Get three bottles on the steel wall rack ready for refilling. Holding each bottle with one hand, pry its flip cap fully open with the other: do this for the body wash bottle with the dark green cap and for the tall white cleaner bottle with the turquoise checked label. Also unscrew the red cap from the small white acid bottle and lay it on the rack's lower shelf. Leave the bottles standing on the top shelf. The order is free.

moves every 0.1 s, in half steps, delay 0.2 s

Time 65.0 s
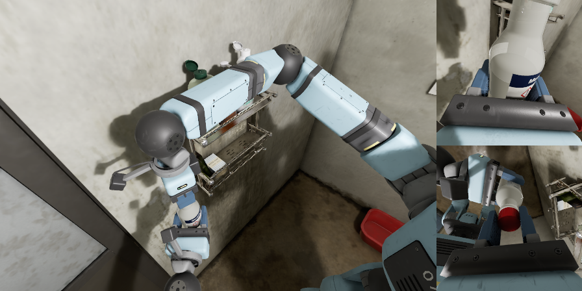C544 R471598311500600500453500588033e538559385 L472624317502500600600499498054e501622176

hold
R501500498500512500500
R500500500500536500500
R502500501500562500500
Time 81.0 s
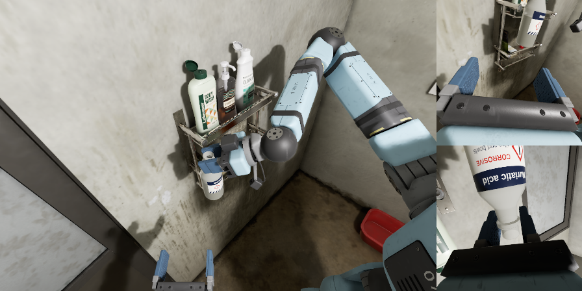C544 R486591340407534514485500401034e584563417 L471624290502500600600500498094e506622150

R556468590500512500500
R556468590500512500500
R557468588499514502500
R557468588499514502500
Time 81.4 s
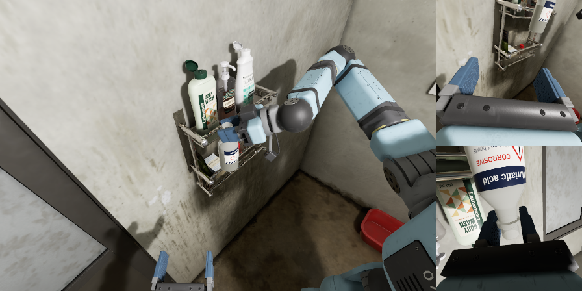C544 R499584360409535523476500403034e603586426 L471624290502500600600500498094e506622150

R556468590500512500500
R556468590500512500500
R556468590500514500500e526594493
R556468590500514500500
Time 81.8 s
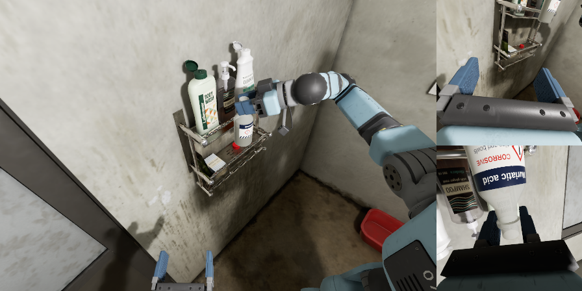C544 R510578377411535529469500405034e612613428 L471624290502500600600500498094e506622150

R558468589502514501500
R558468589501514503500
R557466591499512502500
R557466591500512500500
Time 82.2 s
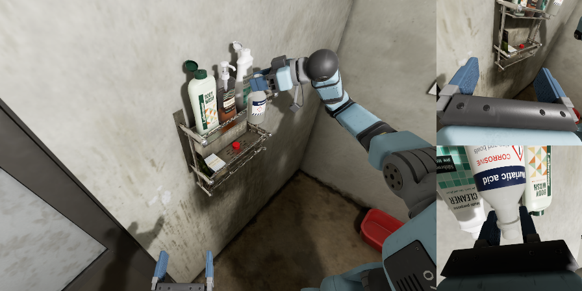C544 R523571397414534538460500408034e615629425 L471624290502500600600500498094e506622150

R550470588500512500500e507522493
R534474583500512500500
R511482577500510500500
R481492572
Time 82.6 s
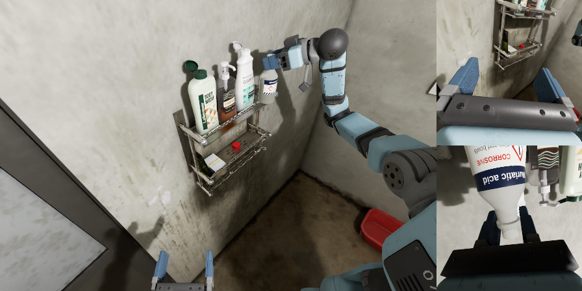C544 R534565416417534545452500412034e616635423 L471624290502500600600500498094e506622150

R460502567
R450510561
R457520546
R471532529
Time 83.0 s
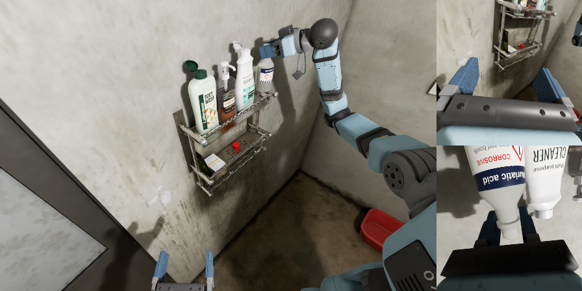C544 R529565432419535547450500414034e615634423 L471624290502500600600500498094e506622150

R485542516e516528491
R496548507
R500546500
R501538498
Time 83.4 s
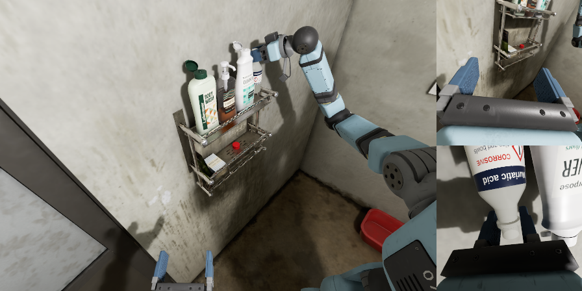C544 R523574438419534548449500414034e618640421 L471624290502500600600500498094e506622150

R500528500
R500516500
hold
R501500498
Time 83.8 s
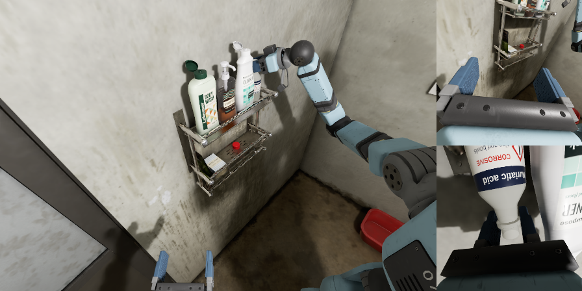C544 R523581438419534548449500414034e619646419 L471624290502500600600500498094e506622150

hold
hold
R500500500500500500510
hold
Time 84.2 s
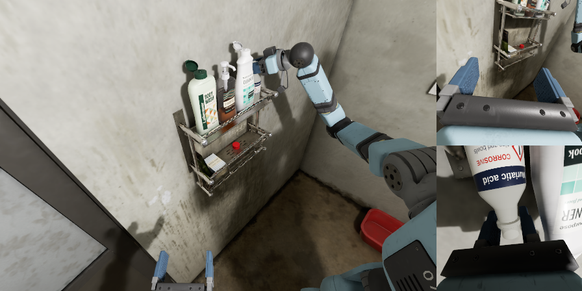C544 R523581438419534547449500414034e619646418 L471624290502500600600500498094e506622150

hold
hold
R501500498
R506500494
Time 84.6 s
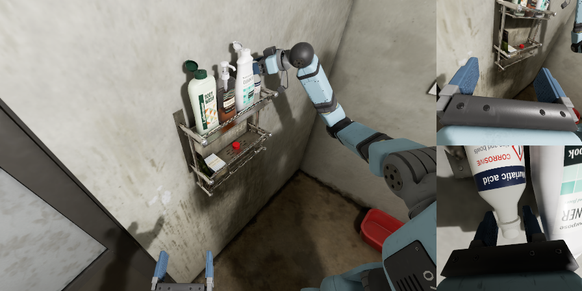C544 R523581438419534547449500414044e619646418 L471624290502500600600500498094e506622150

R516498491
R531496482
R544494474500500500540
R555492467500500500540
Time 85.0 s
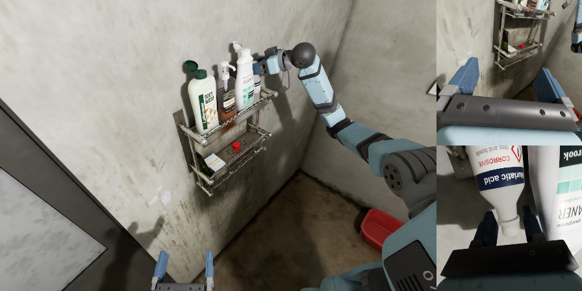C544 R527581436419534548449500414044e620648417 L471624290502500600600500498094e506622150

R563490463500500500540e509518489
R570488460500500500536
R574486458
R568488459
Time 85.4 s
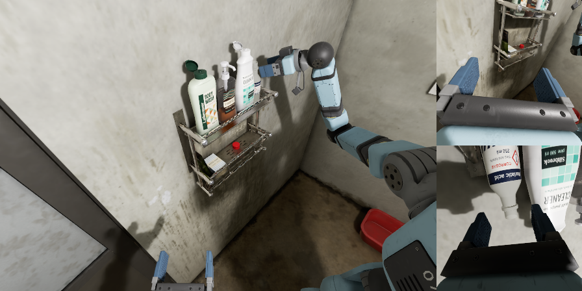C544 R541578428419534548449500414084e621652415 L471624290502500600600500498094e506622150

R558488464
R543492475
R526496486
R512498493
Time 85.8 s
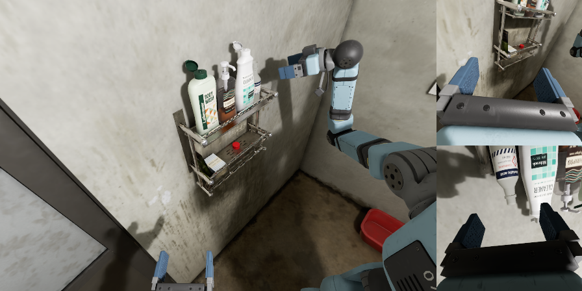C544 R553576420419534548449500414094e620655414 L471624289502500600600500498094e506622150

hold
hold
hold
hold
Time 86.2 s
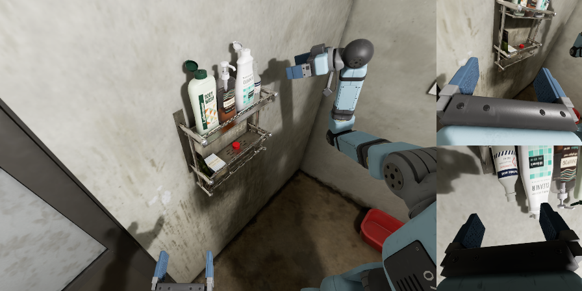C544 R555576419419534548449500414094e620655414 L471624290502500600600500498094e506622150

hold
hold
hold
hold
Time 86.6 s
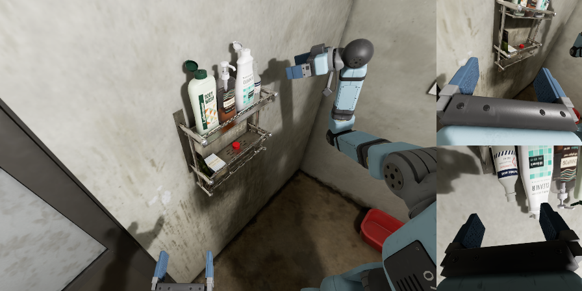C544 R555576419419534548449500414094e620654414 L471624290502500600600500498094e506622150

hold
hold
hold
hold
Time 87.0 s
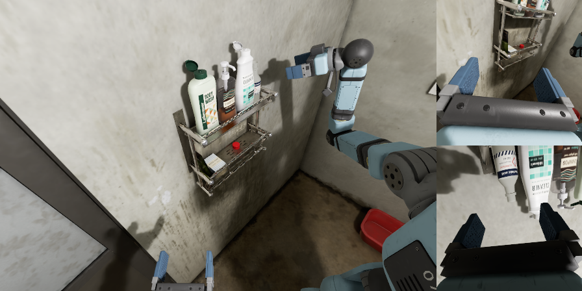C544 R555576419419534548449500414094e620654414 L471624290502500600600500498094e506622150

done
